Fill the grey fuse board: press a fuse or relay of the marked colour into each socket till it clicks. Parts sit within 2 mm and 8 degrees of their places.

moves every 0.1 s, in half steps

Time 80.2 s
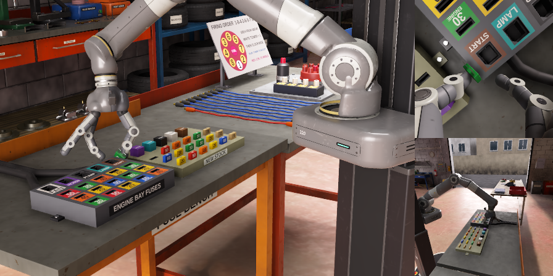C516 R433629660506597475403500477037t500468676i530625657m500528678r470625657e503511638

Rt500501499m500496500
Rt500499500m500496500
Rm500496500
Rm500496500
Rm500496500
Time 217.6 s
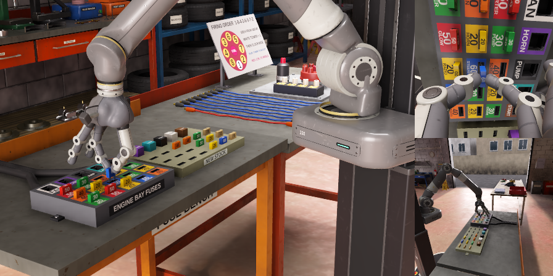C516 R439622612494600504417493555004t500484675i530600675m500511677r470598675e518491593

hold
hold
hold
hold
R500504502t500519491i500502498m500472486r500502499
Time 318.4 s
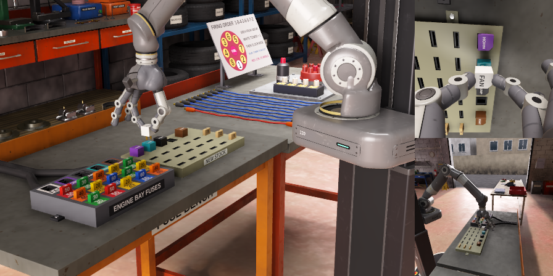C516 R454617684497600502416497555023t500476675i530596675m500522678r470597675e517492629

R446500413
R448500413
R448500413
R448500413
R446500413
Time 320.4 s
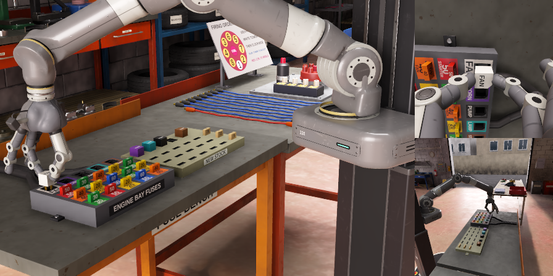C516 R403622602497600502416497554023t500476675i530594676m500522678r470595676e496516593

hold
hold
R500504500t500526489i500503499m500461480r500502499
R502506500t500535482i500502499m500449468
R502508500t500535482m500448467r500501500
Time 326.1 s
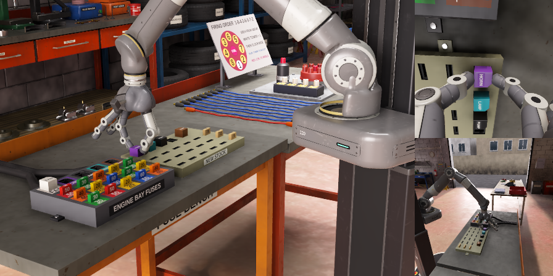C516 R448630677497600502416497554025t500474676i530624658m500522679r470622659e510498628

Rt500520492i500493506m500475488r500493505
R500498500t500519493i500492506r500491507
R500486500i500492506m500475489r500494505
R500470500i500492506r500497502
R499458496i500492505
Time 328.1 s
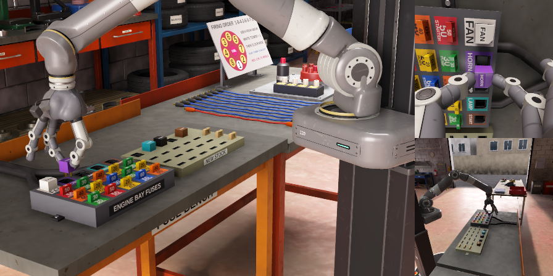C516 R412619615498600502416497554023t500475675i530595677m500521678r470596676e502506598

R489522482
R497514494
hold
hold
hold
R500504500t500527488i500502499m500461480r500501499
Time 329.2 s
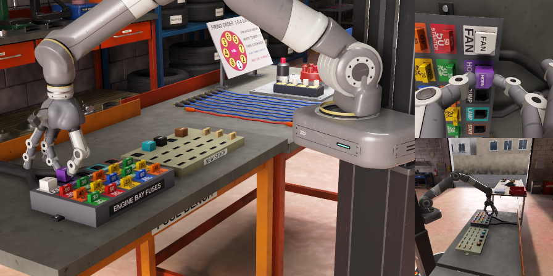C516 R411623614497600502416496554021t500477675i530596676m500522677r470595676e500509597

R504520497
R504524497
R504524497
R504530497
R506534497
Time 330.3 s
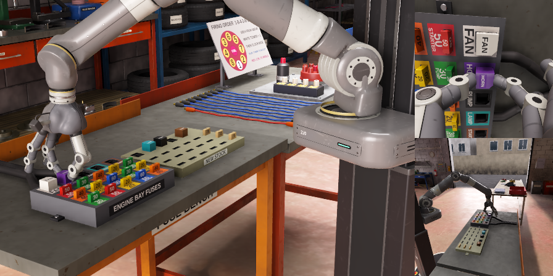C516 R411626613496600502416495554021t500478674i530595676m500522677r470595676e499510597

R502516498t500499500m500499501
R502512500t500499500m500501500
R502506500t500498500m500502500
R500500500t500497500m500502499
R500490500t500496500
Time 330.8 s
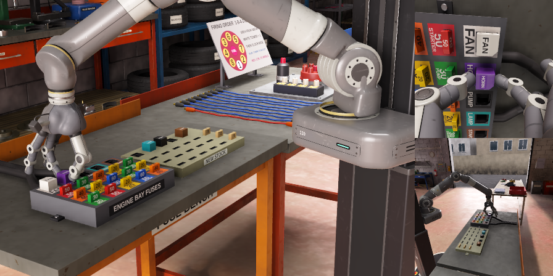C516 R412626613497600502416497554028t500475674i530595676m500526677r470595676e499510597

R500482500m500501500
R503472506t500499500
R514468522t500499500i500507497m500501500r500507497
R525470545t500498501i500518490m500502500r500516492
R539480567t500497501i500520488r500517491
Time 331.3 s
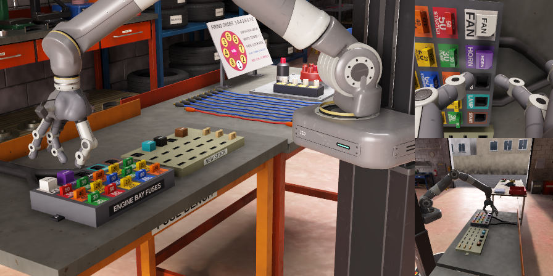C516 R415619620497600502416496554033t500472675i530605671m500528677r470605671e503505599

R550494583i500518488r500516490
R553500589i500514490m500501501r500513490
R555500591t500498501i500510492r500511491
R555500591r500508493
R555500591i500502498r500505496
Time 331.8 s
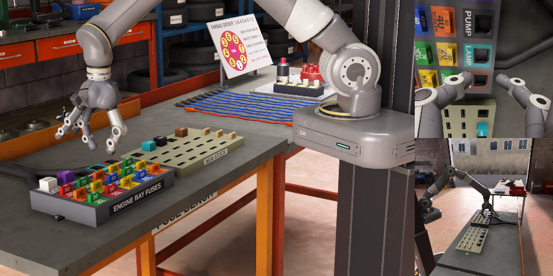C516 R431619645497600502416496554037t500469676i530621661m500529678r470622659e509497610

R553500589i500505496
R553500589i500505496r500501499
R555500591
R555500591
R553500591r500501499
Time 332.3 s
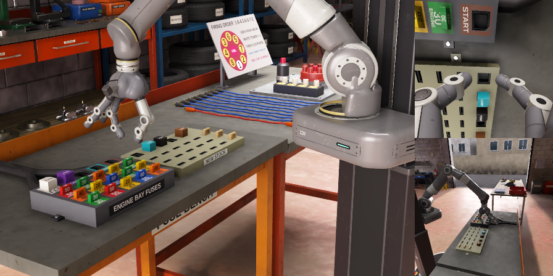C516 R446619671497600502416496554037t500469676i530624658m500529678r470624657e514493622

R553500591
R553500589
R553502589
R550514583
R544526572
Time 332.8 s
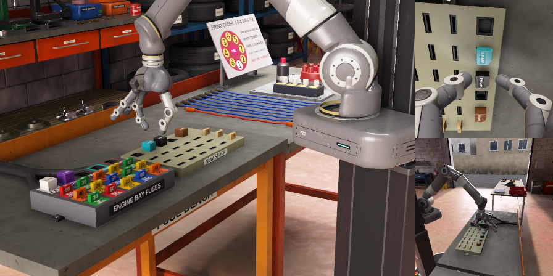C516 R460621695497600501416497554037t500469676i530623658m500529678r470625657e518493635

R527540544
R511546518
R503536504
R500520500
hold
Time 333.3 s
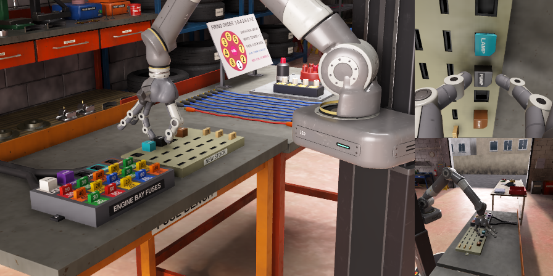C516 R463630699497600502416497554037t500469676i530623658m500529678r470625657e515498640

R500502500
hold
R500500500
Rt500504500m500495500
Rt500505500m500494500
R500502500t500505500
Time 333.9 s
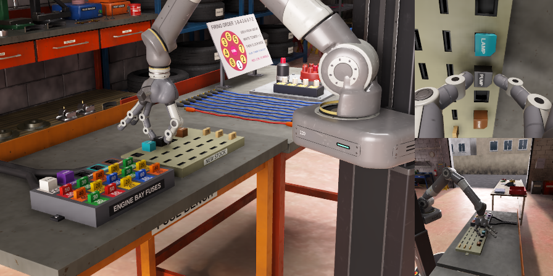C516 R463630699497600502416497554030t500472676i530623658m500525678r470625657e515498640

Rt500505500m500494500
Rt500505500m500494500
Rt500501499i500501499m500498499
Rt500507498i500499500m500489496r500497503
Rt500513495i500496504m500479491r500493506
Rt500517493i500493506m500474488
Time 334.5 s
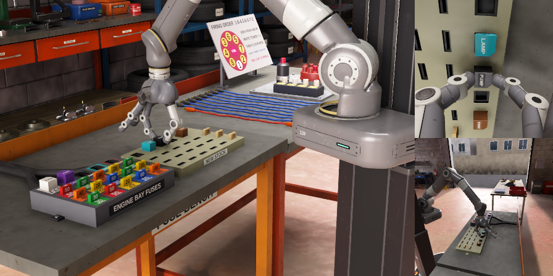C516 R463630699497600502416497554023t500475676i530619662m500521678r470621660e515498640

Ri500492506m500475489r500492506
R500496500t500517494i500492506m500474490r500492506
R500484500i500493505r500492506
R500470498i500493505r500492505
R499458496i500494504m500474489r500492505
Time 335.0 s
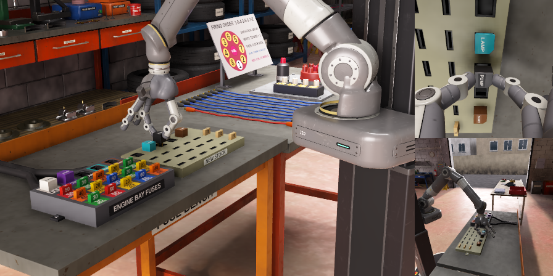C516 R463625699497600502416496554023t500475675i530609670m500521678r470609669e516497639

R494454489r500492505
R478460465i500499500r500492505
R464470437i500499500r500492505
R453484418i500498501r500494503
R447494409i500495503
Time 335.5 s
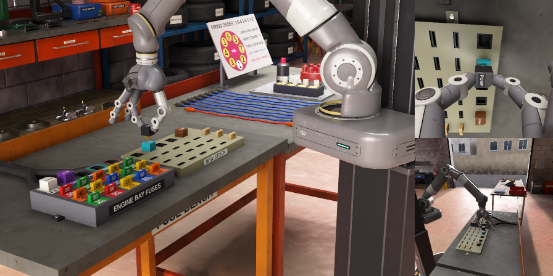C516 R454617684497600502416496554023t500475675i530605672m500521678r470599675e518492631

R445500408
R443500408r500498501
R445500408
R447500407
R445500408
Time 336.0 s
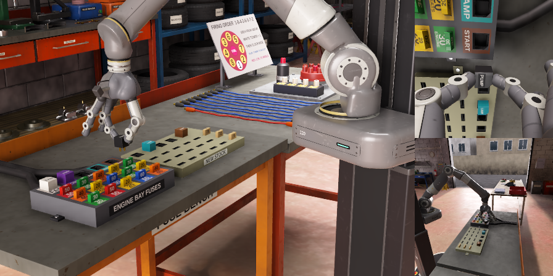C516 R438617658497600502416497554023t500475675i530601674m500521678r470596676e513494618

R445500409
R445500409
R447500409
R447500411
R453502418
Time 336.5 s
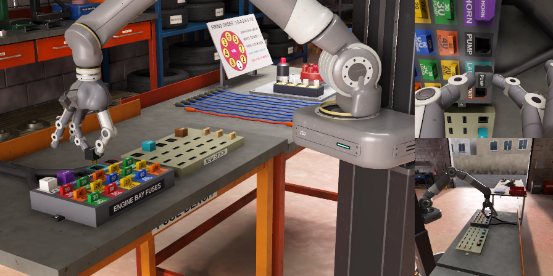C516 R423617633498600502416497555023t500475675i530601674m500521678r470596676e507499607

R464512441
R478522461
R489522482
R497514494
R500506500
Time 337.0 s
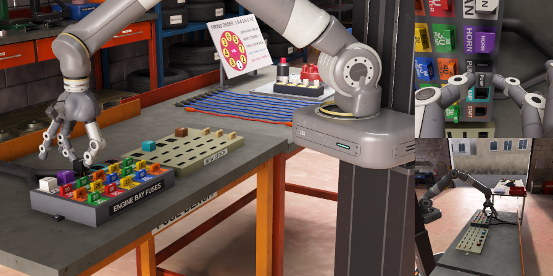C516 R419622625497600502416497555023t500475675i530601674m500521678r470596676e503504602

hold
hold
hold
R500502502t500520492m500468485
R500506502t500532485i500501499m500453472r500501499
R502510500t500536482i500500499m500448467r500500499
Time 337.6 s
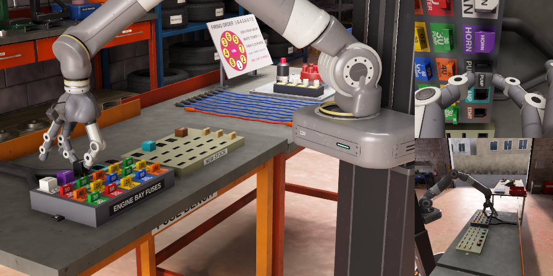C516 R419623626497600502416497554022t500476675i530601674m500521678r470596676e503504603

R504510497r500499500
R504512497i500497501m500448466
R504516497i500494502
R504520497
R504520497
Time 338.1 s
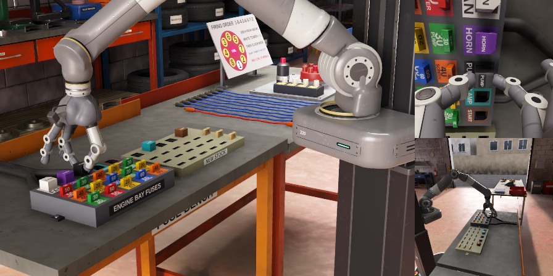C516 R419625625496600502416496554021t500477674i530595676m500521677r470595676e503504602

R504524497
R504528497
R506532497
R506530497
R506528497
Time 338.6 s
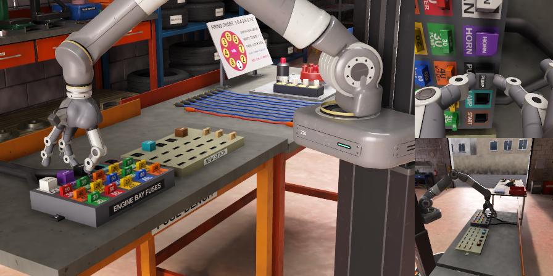C516 R419626625496600502416495554021t500477674i530594676m500522677r470595676e502505602

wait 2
R504522499t500518493m500470487
R502516500t500499500m500499500
R502512500t500498500m500501500
R502506500t500497500m500502500
R500500500t500497500m500502500
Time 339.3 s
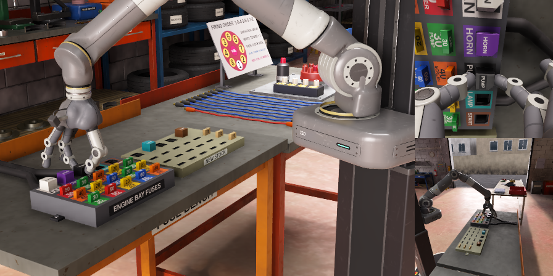C516 R419627625497600502416496554026t500475674i530594676m500525677r470595676e502505602

R500490500t500497500i500502499m500502500r500502499
R500482500t500497500i500504498m500503500r500504498
R503474504t500499500m500502500
R511468520t500498501i500514493r500514493
R525470541t500498501i500518490r500517490
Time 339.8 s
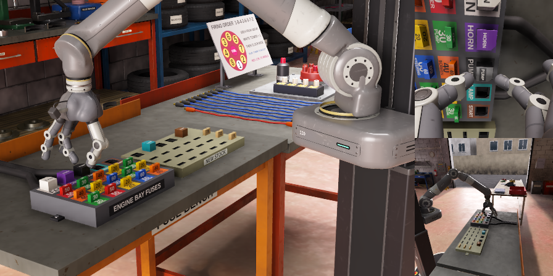C516 R420621627497600502416496554033t500472674i530600673m500528677r470601674e505502603

R536480563t500497501i500516490r500516490
R545492580t500498501i500516489m500501501r500514490
R548498588t500498501r500511491
R550500587i500508494r500508493
R552500587i500504497
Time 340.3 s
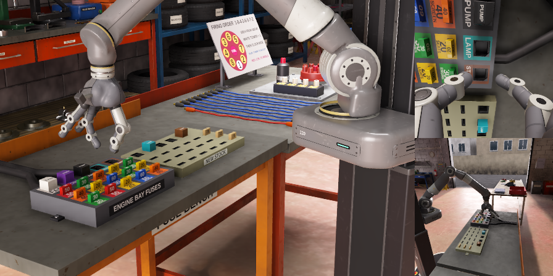C516 R432619648497600502416496554037t500469676i530622659m500529678r470620661e510496613

R550500587r500505496
R550500587r500505496
R550500585
R548500586r500504496
R548502586r500502498
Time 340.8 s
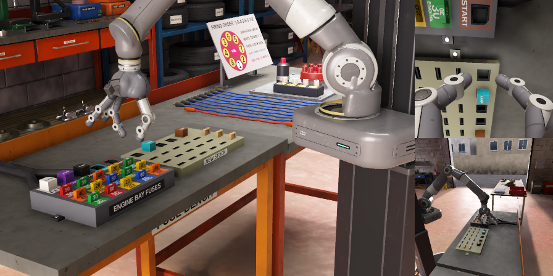C516 R446618673497600502416496554037t500469676i530625657m500529678r470624658e515493624

R547514580
R541528568
R525540543
R509546517
R500536502
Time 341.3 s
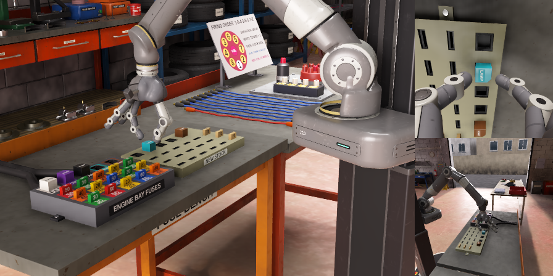C516 R455627688497600501416497554037t500469676i530625657m500529678r470625657e514497634

R500520500
hold
hold
hold
hold
R498502500t500504500m500495500
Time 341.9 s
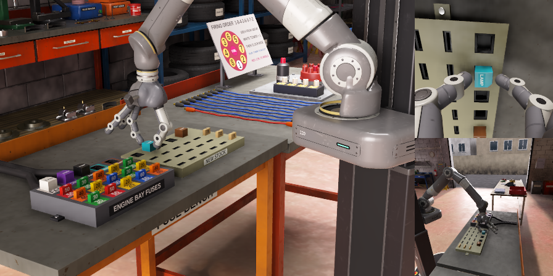C516 R455629688497600502416497554037t500469676i530625657m500529678r470625657e513498634

Rt500505500m500494500
Rt500505500
Rt500505500m500494500
Rt500501500m500494500
Rm500498499
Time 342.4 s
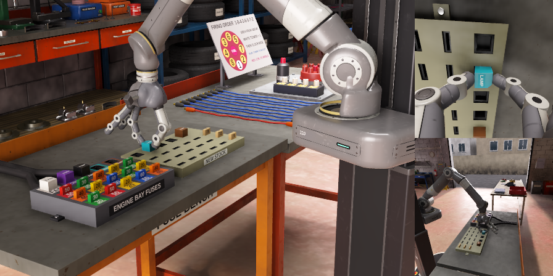C516 R455630688497600502416497554026t500473676i530625657m500523679r470625657e513498634

Rt500507498i500498502m500489496r500497503
Rt500514495i500494505m500481492r500493506
Rt500519493i500492506m500474489
R500498500i500492506m500475489r500493506
R500486500i500492506m500474489r500492506
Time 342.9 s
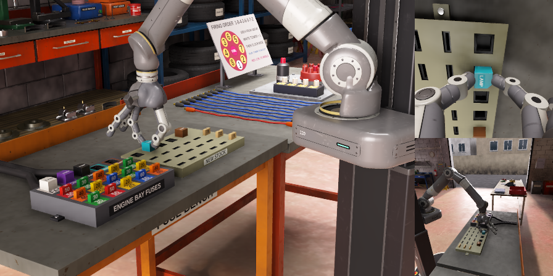C516 R455630688497600502416497554023t500475675i530617663m500521678r470618662e513498634

R500470500i500492505r500492506
R500458498i500492505r500492506
R496454490i500492505r500492505
R481458467i500492505
R466468441i500492505r500497502
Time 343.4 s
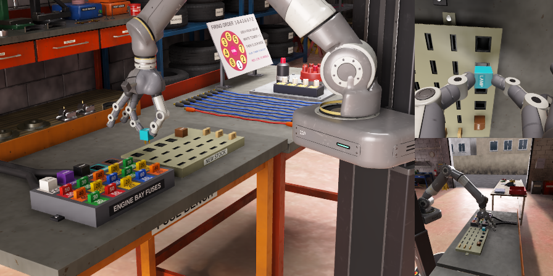C516 R453619684497600502416496555023t500475675i530606670m500521678r470606671e516493630

R455482422i500492504r500496502
R452496414i500492504r500496502
R449500411i500494503r500497501
R449500411i500496502r500497502
R449500411r500496502
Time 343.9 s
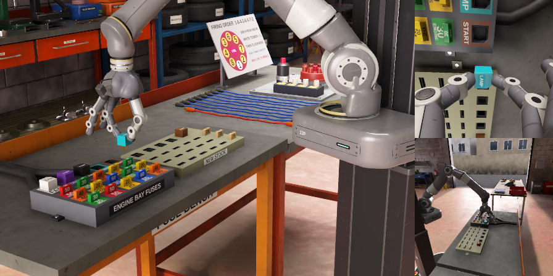C516 R440617661497600502416497554023t500475675i530596676m500521678r470602673e513494618

R451500411
R452500414r500498501
R455502422r500498500
R467512443
R480524465
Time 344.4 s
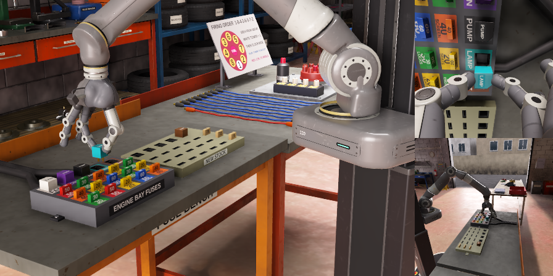C516 R427618639497600502416497555023t500475675i530595676m500521678r470597675e508498608

R491522483r500498501
R497514496
hold
R500502500
hold
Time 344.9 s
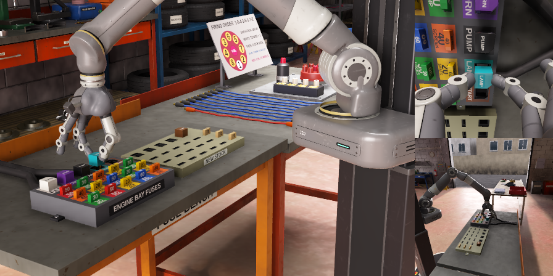C516 R426622637497600502416497554023t500475675i530595676m500521678r470595676e507500608

hold
R502502500t500521492i500501500m500469486r500501499
R502506500t500532485i500502499m500454473r500502499
R502510498t500536481i500501499m500449467r500501499
R502510498t500536481i500499500m500448466
R502512500r500499501
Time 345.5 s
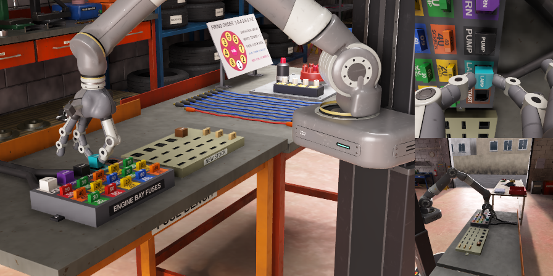C516 R426623637497600502416496554021t500477675i530596675m500521677r470596675e506500608

R504516499t500535482m500447466
R504520497t500534483
R504520497
R504524497
R504530497
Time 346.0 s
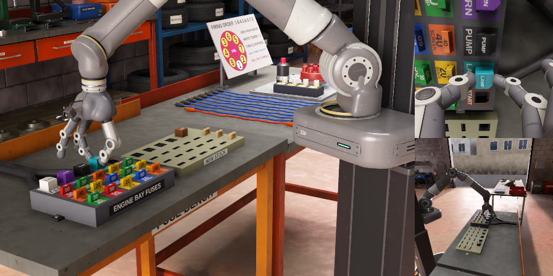C516 R426625637496600502416496555021t500477674i530595676m500522677r470595676e506501608

R506532497
R506530497
hold
hold
R504524499t500518493m500470487
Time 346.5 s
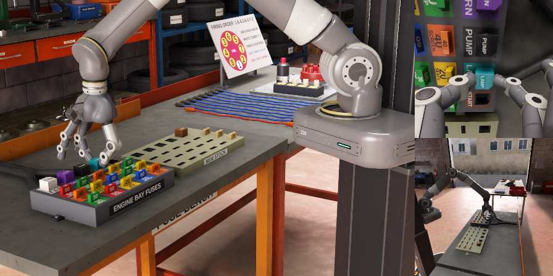C516 R426626637496600502416495555021t500477674i530595676m500522677r470595676e505501608

R502516500t500499500m500499500
R502512500t500498500m500501500
R502506500t500497500m500502500
R500500500t500497500m500502500
R500490500t500497500
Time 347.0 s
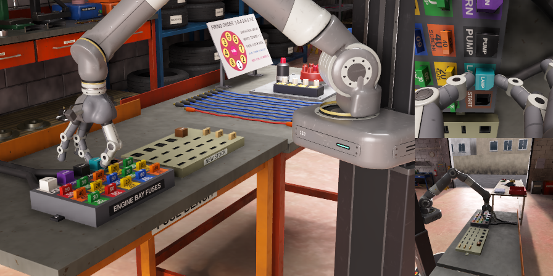C516 R427626637497600502416497554029t500474674i530595676m500526677r470595676e505501608

R500482500t500497500m500501500
R503474504t500499500
R514468522i500504498m500502500r500504498
R525470543t500499501i500515492r500516491
R539482567t500498501i500520488m500502500r500520488
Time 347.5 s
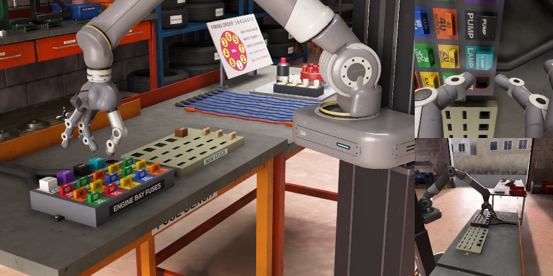C516 R430619643497600502416496554033t500472675i530603672m500528678r470603672e509497610

R550494583t500497501i500519488r500520487
R553498591t500498501i500516489r500515489
R553498591i500511492r500510492
R553500589r500507495
R553500589i500502498
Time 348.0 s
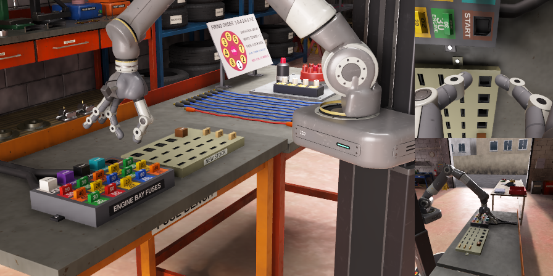C516 R445618668497600502416496554036t500469676i530623659m500528678r470624658e514493621

R555502589i500502498r500502498
R553500589
R553500589
R555500589r500504496
R555500589r500503497
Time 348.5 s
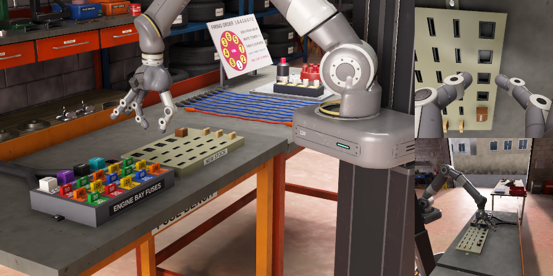C516 R460619693497600502416497554036t500469676i530622659m500528678r470621660e519492633

R553500589
R553500591
R553502589i500503497r500503497
R550512583
R542526572r500503497
